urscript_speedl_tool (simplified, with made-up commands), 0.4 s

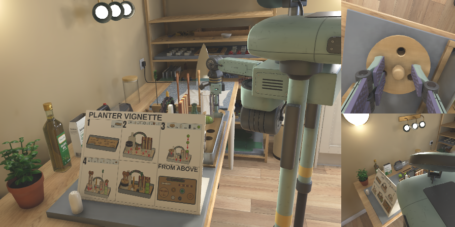R 202 554 1430, 0 100 0, -1 0 -100, 40. Base. Camera 625, -3 37 93, 100 7 0

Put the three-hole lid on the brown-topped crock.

speedl(in_tool([0.000, 0.000, 0.001, 0.01, -0.01, 0.00]), a=5)
rq_move(241)
set_base([0.000, 0.000, 0.000])
